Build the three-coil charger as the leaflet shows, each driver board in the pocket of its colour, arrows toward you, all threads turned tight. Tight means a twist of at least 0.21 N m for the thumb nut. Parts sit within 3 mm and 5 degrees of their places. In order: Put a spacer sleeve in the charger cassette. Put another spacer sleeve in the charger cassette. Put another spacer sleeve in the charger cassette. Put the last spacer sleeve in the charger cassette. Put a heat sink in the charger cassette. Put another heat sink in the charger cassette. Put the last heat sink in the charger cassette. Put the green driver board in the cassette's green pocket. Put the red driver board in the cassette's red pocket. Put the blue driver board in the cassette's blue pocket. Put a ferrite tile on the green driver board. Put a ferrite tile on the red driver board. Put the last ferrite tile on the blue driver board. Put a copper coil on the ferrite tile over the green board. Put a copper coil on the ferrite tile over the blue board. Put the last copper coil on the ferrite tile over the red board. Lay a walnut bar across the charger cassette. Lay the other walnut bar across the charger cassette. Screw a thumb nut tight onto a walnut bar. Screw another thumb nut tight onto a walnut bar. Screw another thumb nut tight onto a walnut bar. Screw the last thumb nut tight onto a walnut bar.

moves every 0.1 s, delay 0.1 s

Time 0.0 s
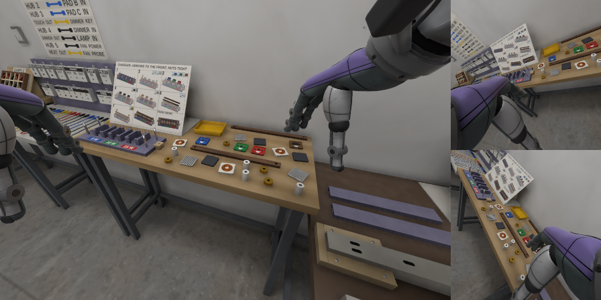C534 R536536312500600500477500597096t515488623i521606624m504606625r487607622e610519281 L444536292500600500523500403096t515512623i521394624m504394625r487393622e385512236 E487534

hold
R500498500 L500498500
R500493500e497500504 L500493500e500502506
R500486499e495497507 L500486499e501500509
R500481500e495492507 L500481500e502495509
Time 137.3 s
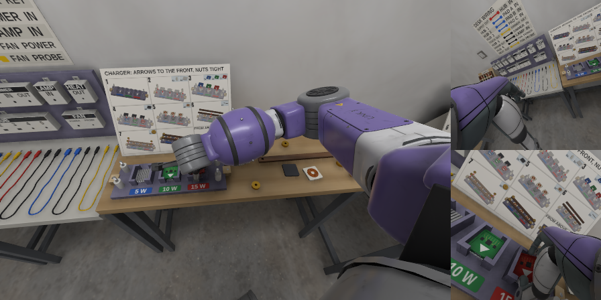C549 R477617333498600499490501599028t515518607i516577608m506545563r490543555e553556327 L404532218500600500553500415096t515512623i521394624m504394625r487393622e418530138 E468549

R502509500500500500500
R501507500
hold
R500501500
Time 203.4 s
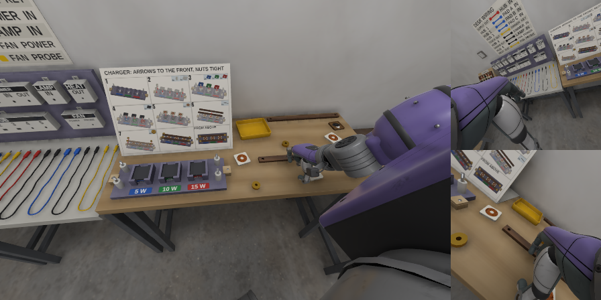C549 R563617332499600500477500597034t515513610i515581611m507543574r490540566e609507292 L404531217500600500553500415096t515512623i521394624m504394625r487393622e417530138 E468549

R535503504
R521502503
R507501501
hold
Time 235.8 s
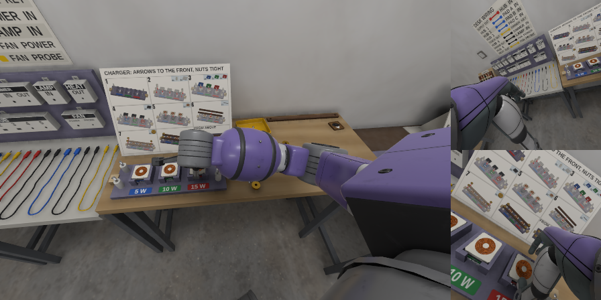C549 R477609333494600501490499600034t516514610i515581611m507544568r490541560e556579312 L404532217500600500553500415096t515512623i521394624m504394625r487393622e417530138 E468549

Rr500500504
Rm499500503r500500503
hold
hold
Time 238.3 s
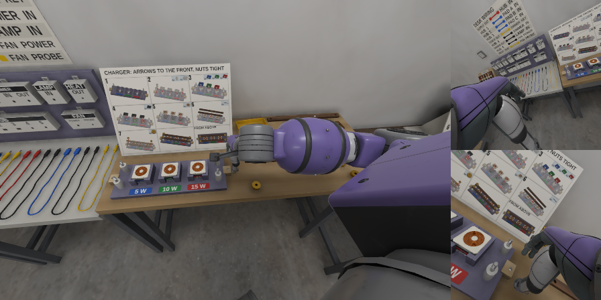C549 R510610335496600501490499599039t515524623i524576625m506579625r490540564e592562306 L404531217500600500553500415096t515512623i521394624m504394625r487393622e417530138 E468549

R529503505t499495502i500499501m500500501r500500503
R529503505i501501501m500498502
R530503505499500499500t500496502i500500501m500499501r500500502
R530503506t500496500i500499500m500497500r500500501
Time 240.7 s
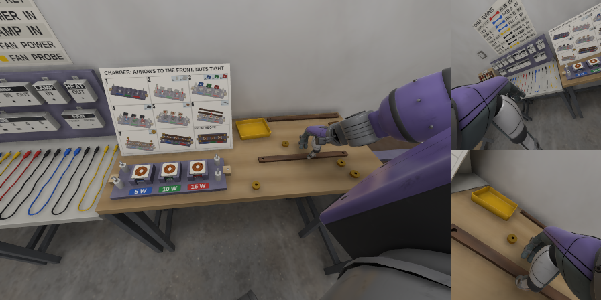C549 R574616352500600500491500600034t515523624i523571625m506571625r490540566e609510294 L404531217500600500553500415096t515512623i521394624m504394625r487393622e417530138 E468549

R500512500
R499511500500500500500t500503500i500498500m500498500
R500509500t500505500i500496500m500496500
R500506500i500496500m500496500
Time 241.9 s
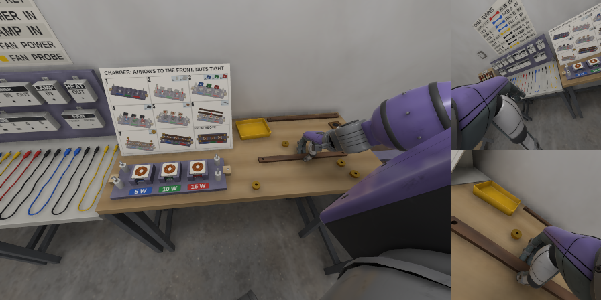C549 R574622352500600500490500600018t515531624i524563625m507564625r490540565e610516295 L404531217500600500553500415096t515512623i521394624m504394625r487393622e417530138 E468549

R500498500t503524491r500500497
R499486500m499488496r500500497
R495472501t502522492i498487496r500500497
R484463501r500500497
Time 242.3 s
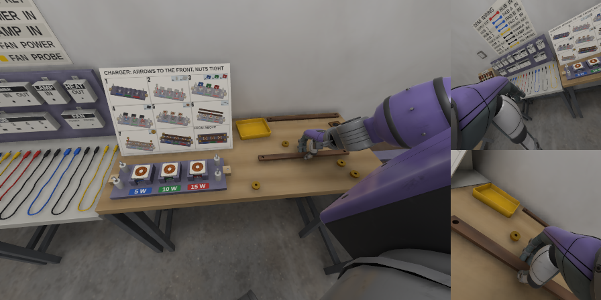C549 R573616352500600500490500600017t515532624i524563625m506563625r490540561e609510293 L404531217500600500553500415096t515512623i521394624m504394625r487393622e417530138 E468549

R471462501
R459473501t503523491i498488496r500501497
R451486501
R446494499
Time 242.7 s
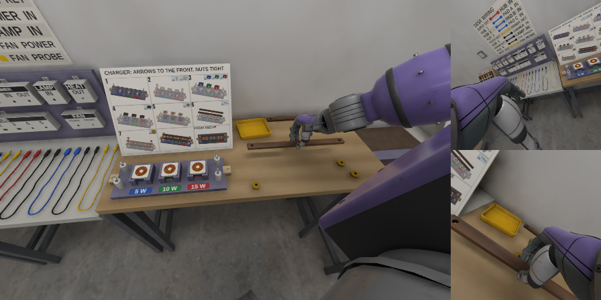C549 R556604353500600500490500600017t515532624i524563625m506563625r490541558e606507296 L404531217500600500553500415096t515512623i521394624m504394625r487393622e417530139 E468549

R447497496r500501499
R449498494
R454498492e496598502
R453498489m499489495r500501499e479598503
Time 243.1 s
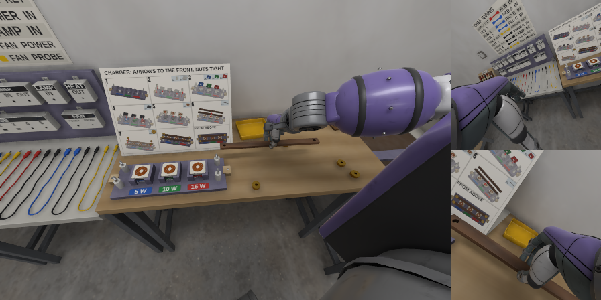C549 R534603350500600500490500600017t515532624i524563625m506563625r490542557e607540300 L404531217500600500553500415096t515512623i521394624m504394625r487393622e417530138 E468549

R448498487e460582511
R447499485e452560516
R446499484e447546518
R448498483e445537516
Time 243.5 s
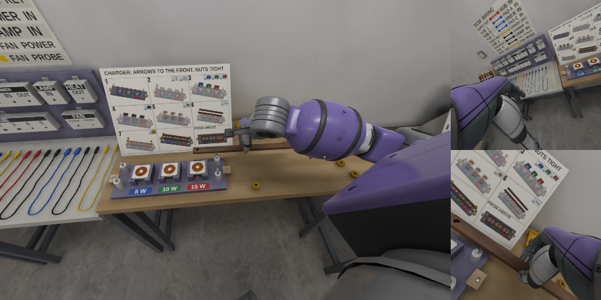C549 R511602344500600500490500600017t515532624i524563625m506563625r490543556e587569306 L404532217500600500553500415096t515512623i521394624m504394625r487393622e417530138 E468549

R449498481e444530513
R449499481e443523510
R450499482
R450499481
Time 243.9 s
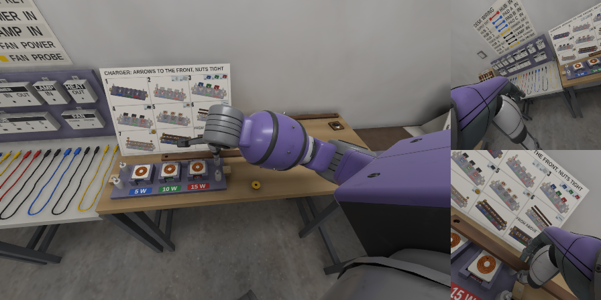C549 R488602335500600500490500600016t515532624i524563625m506563625r490543556e562580310 L404532217500600500553500415096t515512623i521394624m504394625r487393622e417530138 E468549

R449499480
R449498481e448494509
R450498482e454478518
R456501484e459481511
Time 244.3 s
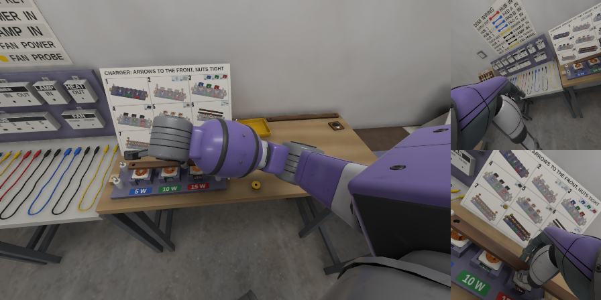C549 R466601327500600501490499600017t515532624i524563625m506563625r490543556e538578314 L404531217500600500553500415096t515512623i521394624m504394625r487393622e417530138 E468549

R467505487t502523492m500489495e469494499
R481504492
R493502497
R499500500
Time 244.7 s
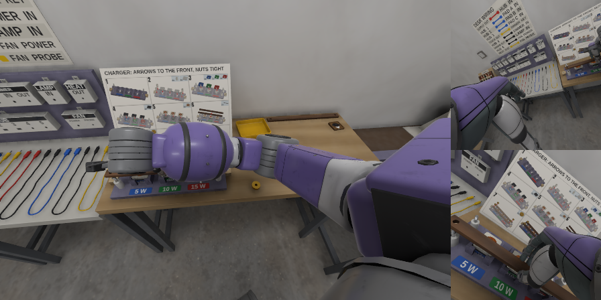C549 R456602323500600500490500600017t515531624i524563625m506563625r490543556e529576314 L404532217500600500553500415096t515512623i521394624m504394625r487393622e417530138 E468549

hold
hold
R501502500
R501504500500499500500
R500505500
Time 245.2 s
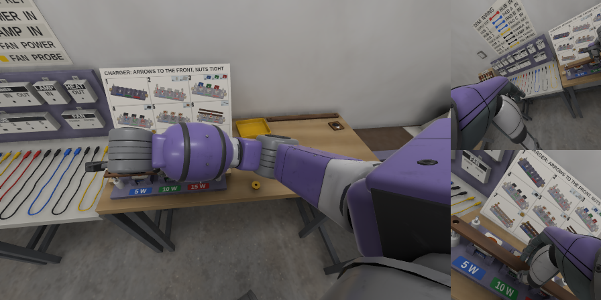C549 R456603323500600500490500600017t515531624i524563625m506563625r490543556e530577314 L404532217500600500553500415096t515512623i521394624m504394625r487393622e417530138 E468549

R500505500
R500505500501500500500
R500505500
R500505500
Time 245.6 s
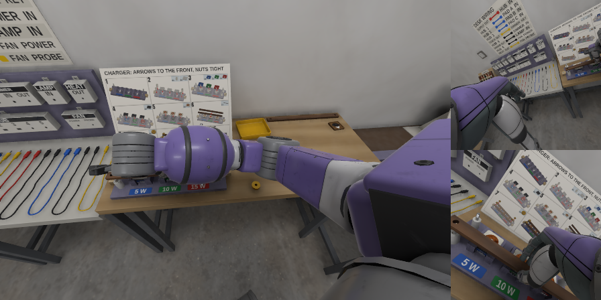C549 R456605323500600501489499599017t515531624i524563625m506563625r490543556e530578313 L404532217500600500553500415096t515512623i521394624m504394625r487393622e417530138 E468549

R500505500
R500506500
R500506500
R500505500
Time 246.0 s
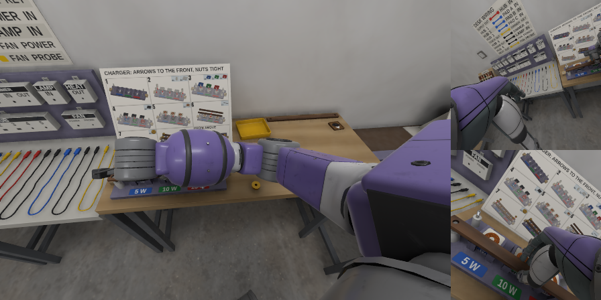C549 R456608323500600501489499599017t515531624i524563625m506563625r490543556e531579312 L404532217500600500553500415096t515512623i521394624m504394625r487393622e417530138 E468549

R500505500
R500506500
R500506500
hold
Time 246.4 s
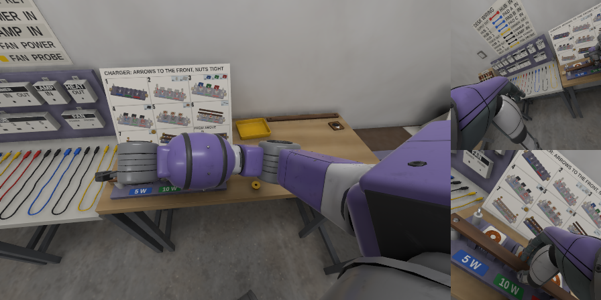C549 R456610323500600501489499599016t515531624i524563625m506563625r490543556e531579312 L404532217500600500553500415096t515512623i521394624m504394625r487393622e417530139 E468549

R500500500
hold
hold
hold
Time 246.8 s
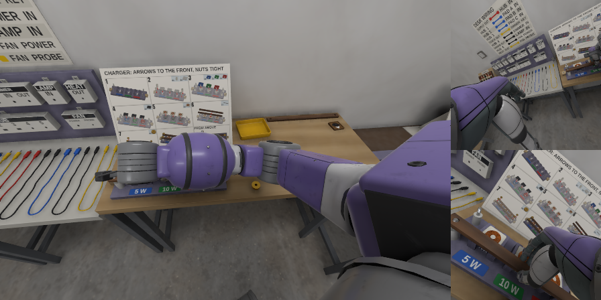C549 R456609323500600501489499599017t515531624i524563625m506563625r490543556e531579312 L404532217500600500553500415096t515512623i521394624m504394625r487393622e417530138 E468549

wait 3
R500501498
R500501497
R500500498
hold
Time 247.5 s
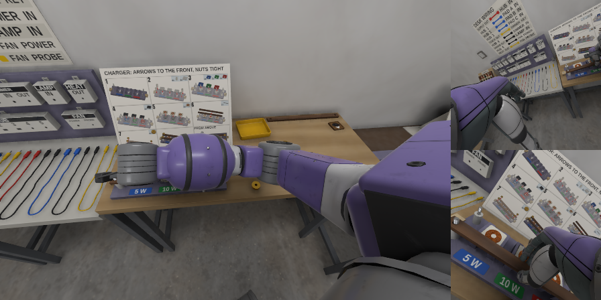C549 R456610323500600501490499599017t515532624i524563625m506563625r490543556e531579312 L404532217500600500553500415096t515512623i521394624m504394625r487393622e417530138 E468549

R500501499
R500501500
R500501501
R500500502
hold
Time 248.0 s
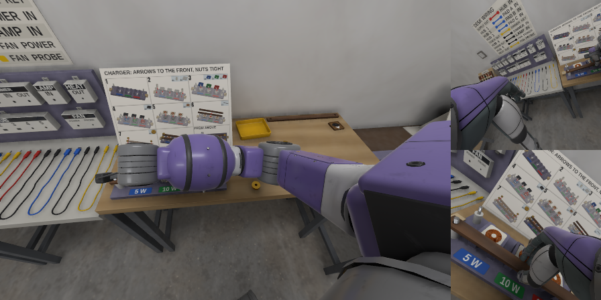C549 R456610323500600501489499599017t515532624i524563625m506563625r490543556e531579312 L404532217500600500553500415096t515512623i521394624m504394625r487393622e417530138 E468549

R500500502
hold
R500501500
R499502499500500498500
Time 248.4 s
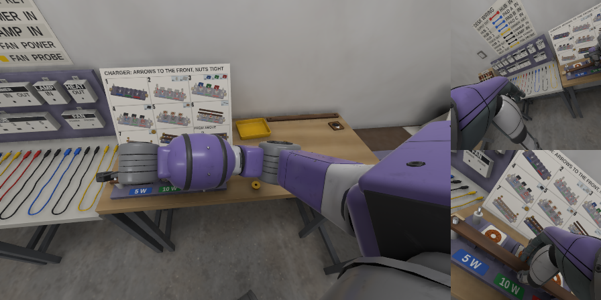C549 R456610323500600501489499599017t515531624i524563625m506563625r490543556e531579312 L404532217500600500553500415096t515512623i521394624m504394625r487393622e417530139 E468549

R499503499500500496500
hold
hold
hold
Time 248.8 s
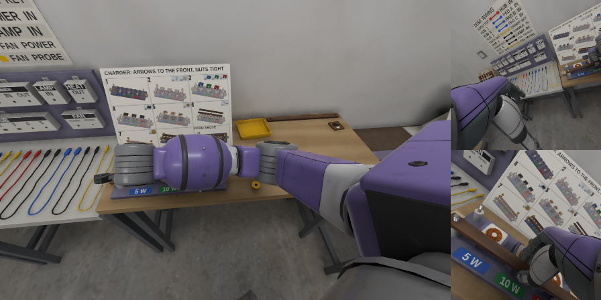C549 R456611323503600501489499599017t515531624i524563625m506563625r490543556e530579312 L404532217500600500553500415096t515512623i521394624m504394625r487393622e417530138 E468549

Rt501516495i499491498m500492497
Rt500505499i500498499m500498499
R500500499t500499500i500501500m500501500
Rt500499500i500501500m500501500
R500501500t500498500i500502500m500502500
Rt500498500i500502500m500502500
Rt500493500i500506500m500506500r500499502
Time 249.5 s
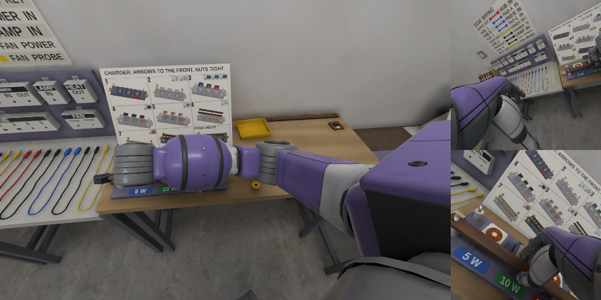C549 R456611323503600501489499599022t515528624i524565625m506566625r490543556e530579311 L404532217500600500553500415096t515512623i521394624m504394625r487393622e417530138 E468549

R500500500t500494500i500508500m500505500r500499505
Rt500496500i500508500r500497506
Ri499506500r500498506
R500497500r500499505
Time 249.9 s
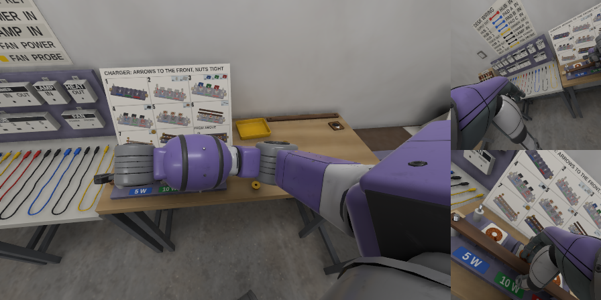C549 R456611323504600501489499599035t515523624i524574625m506571625r490540562e530579311 L404532217500600500553500415096t515512623i521394624m504394625r487393622e417530138 E468549

R500492500i500499500
R500488500i501496500
R500486500r500500501
R500488500
